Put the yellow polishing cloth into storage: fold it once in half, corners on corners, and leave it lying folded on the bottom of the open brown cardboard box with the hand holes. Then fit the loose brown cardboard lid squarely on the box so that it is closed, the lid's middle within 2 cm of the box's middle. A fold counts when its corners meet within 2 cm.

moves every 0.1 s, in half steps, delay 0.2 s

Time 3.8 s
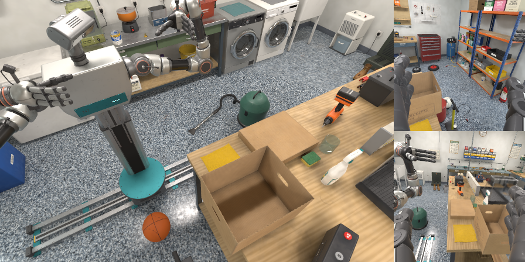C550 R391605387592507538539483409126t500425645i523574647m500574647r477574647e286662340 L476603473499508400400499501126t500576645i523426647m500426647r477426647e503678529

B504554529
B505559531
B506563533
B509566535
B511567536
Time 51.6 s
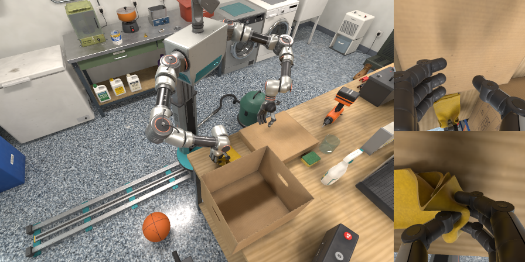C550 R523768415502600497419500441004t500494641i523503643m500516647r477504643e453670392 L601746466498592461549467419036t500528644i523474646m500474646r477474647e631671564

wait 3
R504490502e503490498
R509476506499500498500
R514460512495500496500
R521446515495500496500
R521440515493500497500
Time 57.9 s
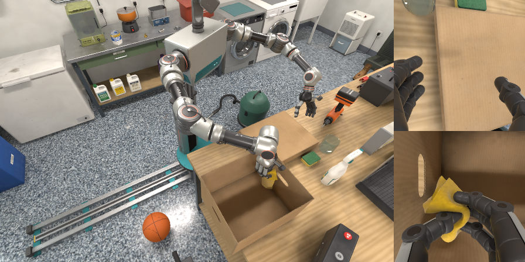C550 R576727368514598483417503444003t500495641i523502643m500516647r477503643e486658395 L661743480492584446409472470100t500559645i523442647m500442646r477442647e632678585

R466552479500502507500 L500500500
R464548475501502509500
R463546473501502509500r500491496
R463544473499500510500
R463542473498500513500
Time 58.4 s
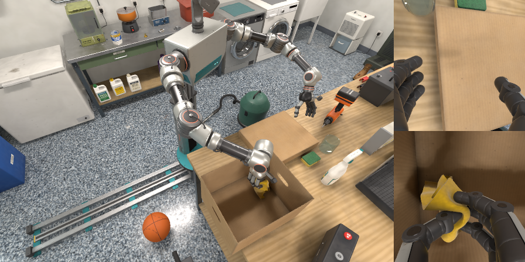C550 R567742363506599485416497445003t500495641i523502643m500516647r477503643e486665395 L661743480492584446409473470100t500559645i523442647m500442646r477442647e632678585

R461542475497502514500
R463538473495502515500t500523485
R463536473494502518500
R464536475494502518500r500491495
R464534475494502518500
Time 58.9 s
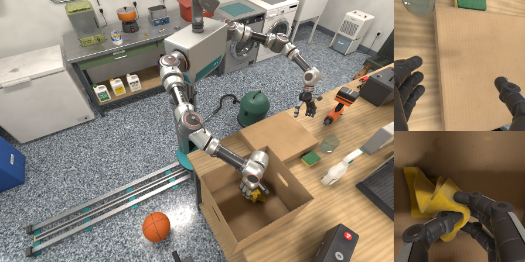C550 R556754355493598482417484446003t500496641i523502643m500516647r477503644e487670396 L661743479493584446409473470100t500559645i523442647m500442646r477442647e632678585

R465530477491502520500m500476490
R468528478489502521500
R468524478490502522500t500522486i500492496
R471524480490502522500
R480524486491502520500m500475490
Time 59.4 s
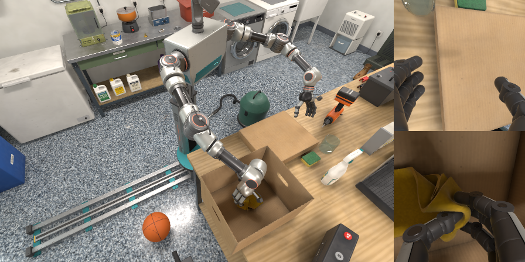C550 R546763348475594475421465450002t500496641i523502643m500517648r477503644e493674399 L661743479493584446409473470100t500559645i523442647m500442646r477442647e632678585

R488526491492502517500
R495526496496500512500
R500522500497500507500
R501516502
R501510502
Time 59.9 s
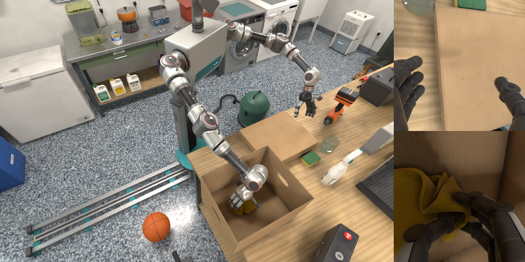C550 R541769345461587470427451453002t500497640i523502643m500517648r477503644e504681406 L661743479492584446409473470100t500559645i523442647m500442646r477442647e632678585

R501506502
hold
R500502500
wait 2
R499498498
R496498498t500514492i500496499m500480492r500495498
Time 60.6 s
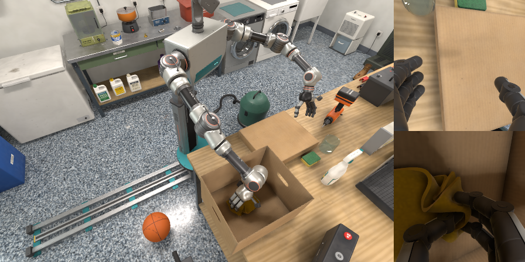C550 R541771345460587470427450454002t500497640i523502643m500517648r477503644e506683409 L661743480492584446409472470100t500559645i523442647m500442646r477442647e632678585

R496498498t500500501i500505502m500489496r500504501
R496498498t500490504i500510503m500495498r500509502
R496496498t500484504i500515503m500499498r500513502
R495496496t500487504i500510503m500495498r500509502
R495496496t500485502i500510501m500502498r500510501
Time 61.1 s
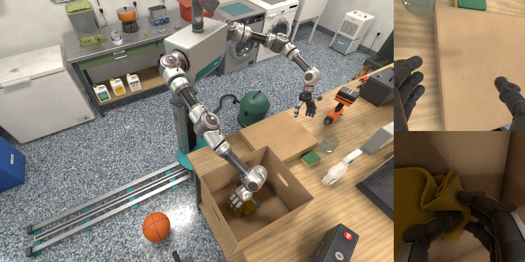C550 R541771345460587470427450454007t500492643i523508645m500517648r477509645e505683408 L661743479492584446409472470100t500559645i523442647m500442646r477442647e632678585

R496496498t500494501i500503501m500502500r500503501
R496496498t500493500i500506500m500508500r500506500
R496498498t500499500i500502500m500504501r500502500
R496498498t500495499i500507499m500508500r500507499
R496496498t500499500i500502500m500502500r500502500
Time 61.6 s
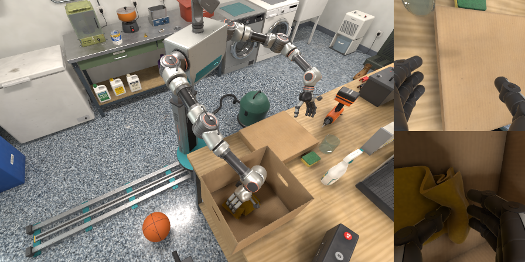C550 R539770344460587470427450454025t500477645i523520647m500519647r477520647e504682407 L661743479492584446409472470100t500559645i523442647m500442646r477442647e632678585

R496496498t500494500i500506500m500507500r500506500
R496498498t500495500i500505500m500505500
hold
hold
hold
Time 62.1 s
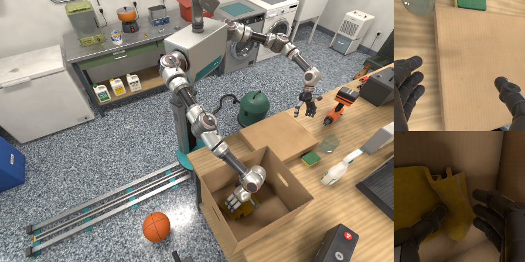C550 R538769343460587470427450454038t500472645i523527647m500527647r477527647e502681406 L661743479492584446409473470100t500559645i523442647m500442646r477442647e632678585

hold
hold
hold
hold
hold
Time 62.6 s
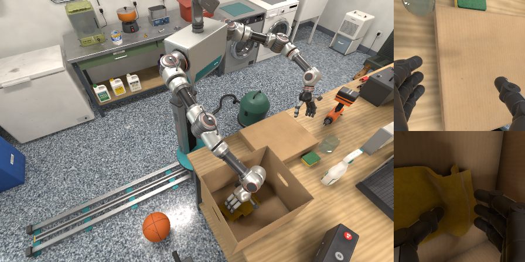C550 R538769343460587470427450454040t500470645i523528647m500528647r477528647e502681406 L661743480492584446409473470100t500559645i523442647m500442646r477442647e632678585

hold
hold
hold
R500486500t500498500i500502500m500502500r500502500
R503472501r500503500
R507458503501500497500t500495500i500505500m500505500r500506500
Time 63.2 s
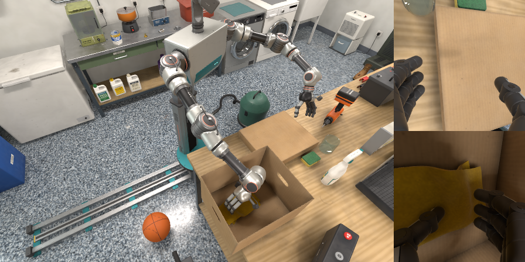C550 R538769343460587470427450454040t500470645i523528647m500528647r477528647e502681406 L661743479492584446409472470100t500559645i523442647m500442646r477442647e632678585

R509446504502500492500t500498500i500502500m500502500r500502500
R514438503506498482500t500493500i500506500m500507500r500506500
R522434505507498473500t500497500i500502500m500502500r500502500
R524432504508498467500t500493500i500507500m500507500r500507500
R524434504509496464500t500498500i500502500m500502500r500502500e432458473
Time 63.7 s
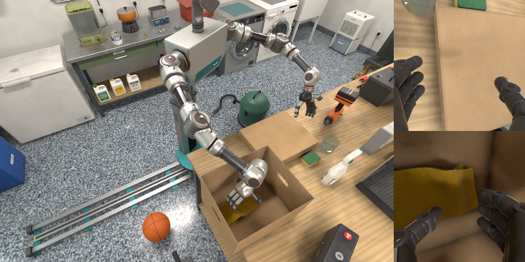C550 R542755344469591471423459452051t500465645i523534647m500534647r477534647e494671399 L661743480492584446409472470100t500559645i523442647m500442646r477442647e632678585

R521448504508496471500t500493500i500507500m500507500r500507500
R514462503506498480500t500493500i500506500m500506500r500506500
R507480500503500489500
Ri500503500
hold
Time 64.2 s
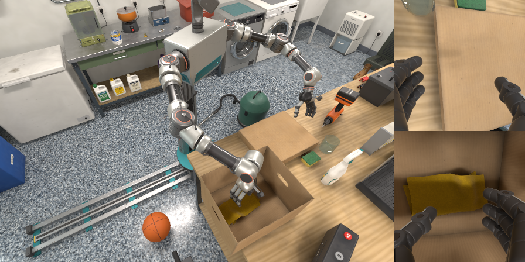C550 R547740345494597476416482448066t500458645i523541647m500541647r477541647e479662393 L661743480492584446409472470100t500559645i523442647m500442646r477442647e632678585

R500502500
hold
hold
R502514492500496496500t500498500i500502500m500502500r500502500
R505532481499490494500t500497500i500503500m500503500r500503500
R506552468497486490500t500495500i500505500m500505500r500506500
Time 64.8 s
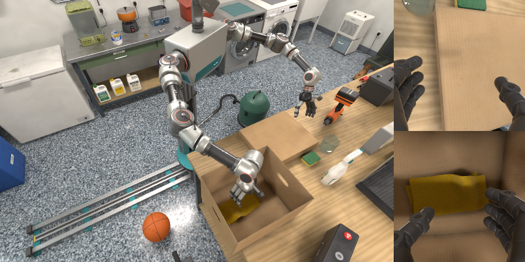C550 R548740345495597476416483448069t500456645i523543647m500542647r477542647e478662393 L661743480492584446409473470100t500559645i523442647m500442646r477442647e632678585

R511564460494482487500t500497500i500502500m500503500r500503500
R512570458493480485500t500493500i500506500m500507500r500506500
R513570459493482485500t500497500i500503500m500503500r500502500
R509564469494486487500t500494500i500506500m500505500r500505500 L500500500
R505558481497490490500
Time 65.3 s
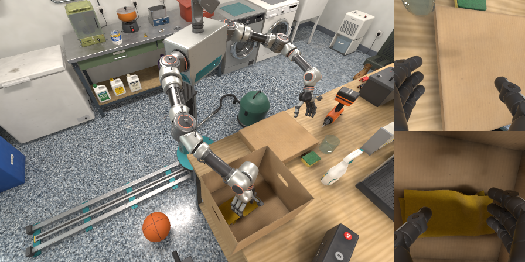C550 R550755337507596473423488437079t500451645i523547647m500548647r477548647e480671394 L661743479493584446409473470100t500559645i523442647m500442646r477442647e632678585

R501552490497494495500
R501546497
R502534499
R503526501
R500518500
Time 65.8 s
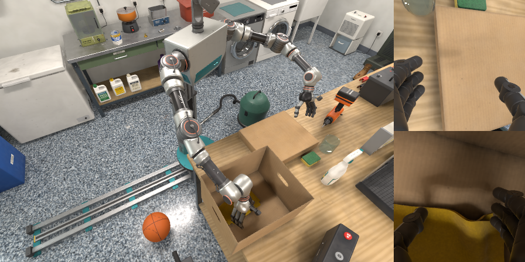C550 R551770332516595472428492431089t500446645i523553647m500552647r477552647e485683399 L661743479493584446409473470100t500559645i523442647m500442646r477442647e632678585

R500512500
Rr500501500
hold
hold
Rt500497500i500502500m500502500r500502500
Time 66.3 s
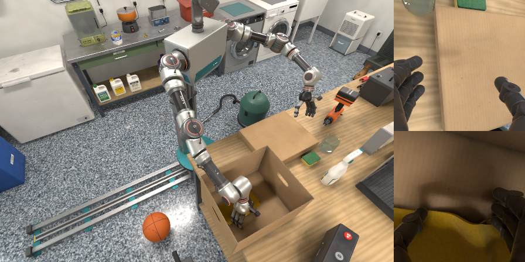C550 R552774332517595472428492431089t500446645i523553647m500552647r477553647e487686401 L661742480493584446409473470100t500559645i523442647m500442646r477442647e632678585

Rt500496500i500503500m500503500r500504500
R497508499500502500500t500494500i500504500m500504500r500506500
Rt500494500i500502500
R499506498499502503500t500491499i500504500m500505500r500506500
R500506500499502503500t500493499i500502500m500502500r500504500
R500506500500502500500t500490498i500505500m500505500r500507499
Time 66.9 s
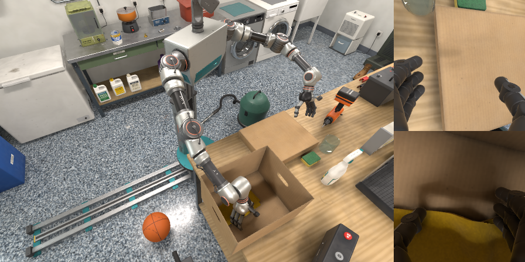C550 R551774331517594472427493432095t500443645i523556647m500556647r477557647e487686401 L661743480492584446409473470100t500559645i523442647m500442646r477442647e632678585

R500506500500502500500i500502500m500502500r500504499
R500506500t500489498i500505500m500505500r500507499
Rt500493498i500502499m500502499r500504499
R500504500500502500500t500490498i500506499m500505499r500507499
R499504498t500494500i500503500m500502500r500504500
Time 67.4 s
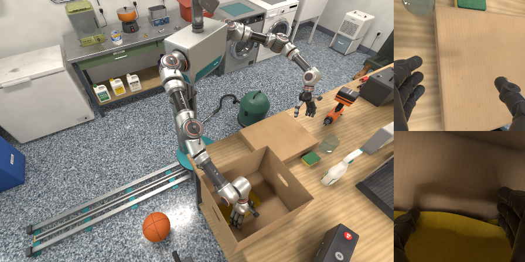C550 R551774331517595472426493433109t500434644i523561647m500561647r477564646e487686401 L661743480492584446409473470100t500559645i523442647m500442646r477442647e632678585

Rt500493499i500506500m500506500r500507499
R498502501500502500500t500500501i500501500m500502500r500502500
Rt500498501i500505500m500505500r500505500
Rt500502502i500502500m500502500r500502500
R499502498t500501502i500505500m500505500r500505500
